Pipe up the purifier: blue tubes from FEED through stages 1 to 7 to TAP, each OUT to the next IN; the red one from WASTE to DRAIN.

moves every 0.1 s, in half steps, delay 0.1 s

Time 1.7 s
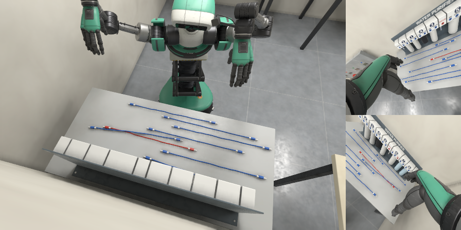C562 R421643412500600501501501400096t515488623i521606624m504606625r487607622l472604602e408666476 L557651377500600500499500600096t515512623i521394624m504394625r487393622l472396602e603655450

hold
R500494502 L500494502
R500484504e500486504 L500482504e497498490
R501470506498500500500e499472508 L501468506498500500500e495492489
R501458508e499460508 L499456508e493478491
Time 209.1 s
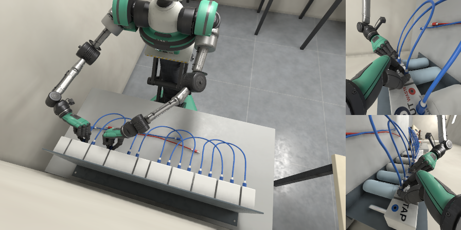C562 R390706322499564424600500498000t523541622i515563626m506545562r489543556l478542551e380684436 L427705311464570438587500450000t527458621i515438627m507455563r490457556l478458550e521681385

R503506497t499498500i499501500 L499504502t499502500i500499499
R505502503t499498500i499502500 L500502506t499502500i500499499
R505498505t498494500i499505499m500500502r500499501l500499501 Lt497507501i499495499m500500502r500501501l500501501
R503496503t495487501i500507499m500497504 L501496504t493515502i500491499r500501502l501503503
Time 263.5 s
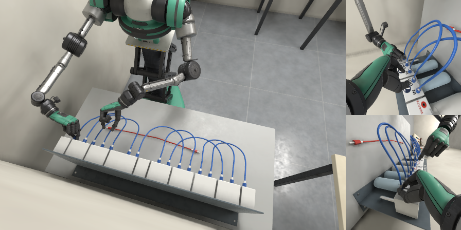C562 R378706326505570429600500507000t526545621i515564627m506545562r490543556l478542551e371667434 L423696334478554418597500475015t515474624i515432626m506457574r490460566l479461560e517695414

R500504494t498506498i502489497
R504504499t500499500i500501500
R507504504i500501500
R508502506t500499500i500502500
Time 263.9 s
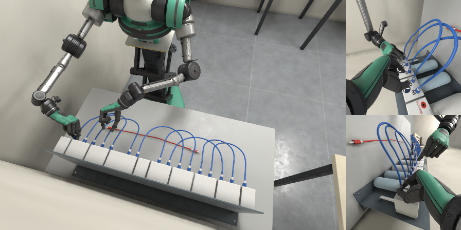C562 R378707327504570429600501506000t526541622i515565627m506545562r490543556l478542551e367672438 L422697333478554419597500475015t515474624i515432626m506457574r490460566l479461560e517695414

R508500508t500499500i500502500
Rt498495500i499504499m500500502r500499501l500499501
Rt494486501i500506499m500497504r500499502
Rt490483501i500504499m500499504r500498506l501498505
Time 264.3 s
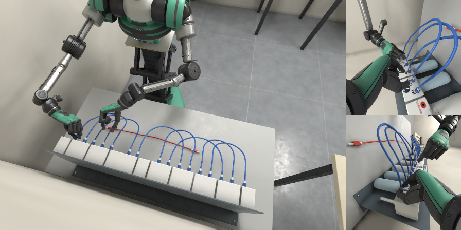C562 R379707328503570429600501505010t522532623i515570626m506544565r490542557l478541552e366674439 L423697333478554419597500475015t515474624i515432626m506457574r490460566l479461560e517695414

R500500500498500499500t491487502i500501500m500499507r500499504l500499503
R501500506492506500500t495495501i500499500m500500506r500499507l501499506
R503502512484514502500m500500506r500499505
R507506519474520502500t500501500m500500502r500499504l501499504
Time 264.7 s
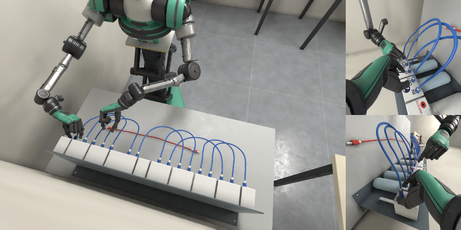C562 R379707328500566425600501501019t515523624i515571626m506543572r490541564l479539558e363680443 L423697333478554419597500475015t515474624i515432626m506457574r490460566l479461560e517695414

R508506523467522502500t500503500i500495499m500500503e457566575
R511506526466524502500t500505500i500494499r500500501
R512506524467524502500i500495500
R511506520469522501500t500501500i500500501
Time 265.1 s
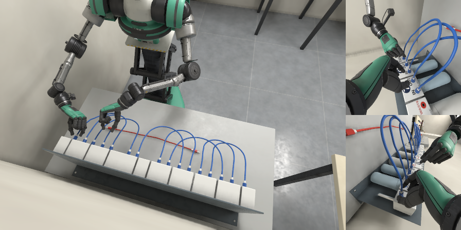C562 R381708333485548413599502484012t515527624i515566625m506543574r490540566l479539560e356692458 L423697333478554419597500474015t515474624i515432626m506457574r490460566l479461560e517695414

R508504515476516502500t500507498i501492498m500501499r500500499l500500499
R504502509486510501500t500501500i500499500m500501500r499500500l500501500
Rt500505499i501493498m500500499r500500499
Rt501511497i502488496m500500497r500500497l500501498
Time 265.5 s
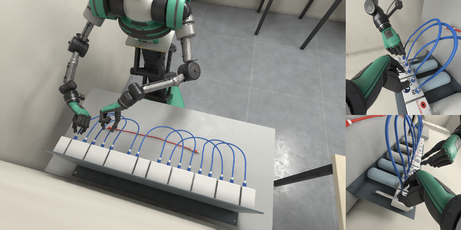C562 R381708335477538410597500476007t515530624i516562625m507544574r490540566l479539559e355696464 L423697333478554419597500475015t515474624i515432626m506457574r490460566l479461560e517695414

R502498500t500498501i500503501m500500501r500500501l500499500
Rr500500501l500499501
Ri498510502m500500502r500500502
Ri499503500
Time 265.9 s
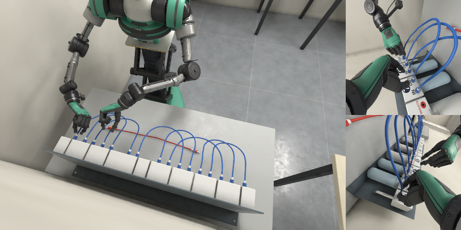C562 R382708334477538410597500476010t515529624i515565625m507544575r490540566l478539560e355696464 L423697333478554419597500475015t515474624i515432626m506457574r490460566l479461560e517695414

hold
Rt500504500i500497500
R501498498t500506500i501496500
Ri501495500
Rt500505500i501495500
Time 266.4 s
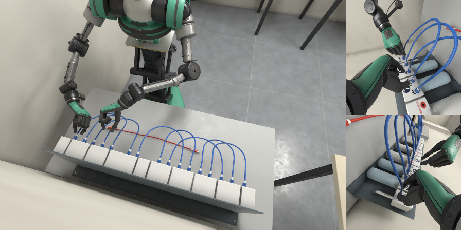C562 R382708334478538410597500476005t515533625i516562625m507544574r490540566l478539560e355696463 L423697333478554419597500475015t515474624i515432626m506457574r490460566l479461560e517695414

R500500500t500505500i500496500
Rt500505500i500495500
Rt499505500i500495500
Rt499506500i500495500
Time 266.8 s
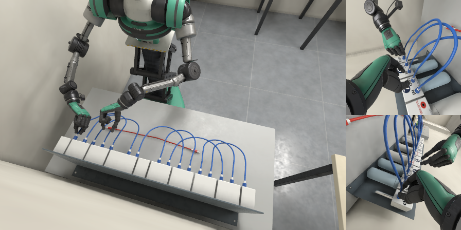C562 R382708334477538410597500476000t516537625i516557626m507544574r490540566l478539560e355696463 L423697333478554419597500475015t515474624i515432626m506457574r490460566l479461560e517695414

Rt500507500i501494500
Rt500505499i501493499
R499500496t500506498i501495499
R498500490t501521492i503481493m500500498r500500498l501501498
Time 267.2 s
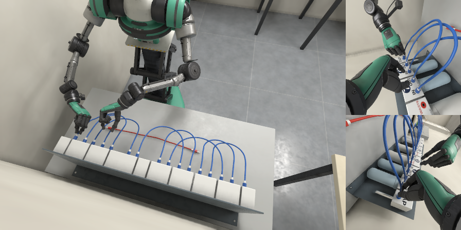C562 R382708335478538410597500476000t515537626i516554626m507544574r490540566l478539560e355696463 L423697334478554419597500475015t515474624i515432626m506457574r490460566l479461560e517695414

R497500486t503536484i506469484m500500497r500500497
R494500485t504545475i506461475m500500497r500500497l501500497
R493502481i502462475m500500497r500500497l501500497
R492498475i506460475m500500497r500500497
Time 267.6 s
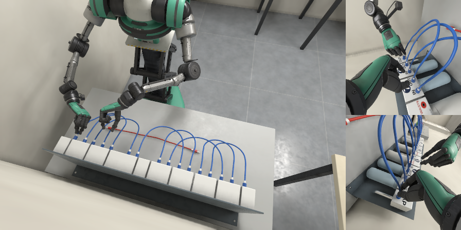C562 R382708334478538410597500476000t516538626i517554626m507544571r490540563l479539557e356696462 L423696334478554419597500475015t515474624i515432626m506457574r490460566l479461560e517695414

R489496472t505543476i508460475m500500497r500500497l500500498
R486496468m500500497r500500497l500500498
R488500470m500500497l500500498
R487498474m500500497r500501497l500501498
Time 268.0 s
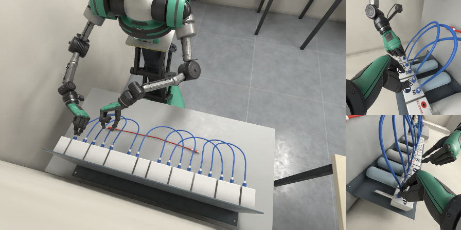C562 R381707332478538410597500476000t515539625i517554626m507544567r490540560l479540554e356695460 L423696334478554418597500475015t515474624i515432626m506457574r490460566l479461560e517695415

Rm500500497l500501498 L498506492502500500500
R485498473m500500497
Rm500501498r500501499l500501499
Rt505540479i508462478l500501499 L498504492
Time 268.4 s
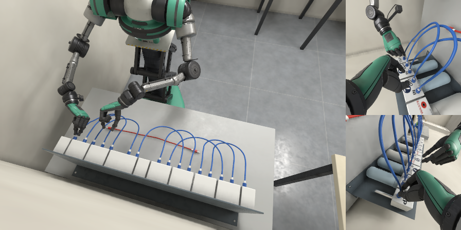C562 R381707332478539410597500477000t515539625i517554626m507544564r490541557l479541552e356695460 L423696334478554419597500475015t515474624i515432626m506457574r490460566l479461560e517694414

Rt504536483i506467482r499502499
Rt503531487i505472487m500500501r499501500
Rt502525490i504477490m500500502r500501501l500500501
R487498474t502522492i503480492m500500502r500500502
R491500480t501513495i502488495m500499504l500500502
R494500485t501497498i500503498m500499507r500497504l501498505
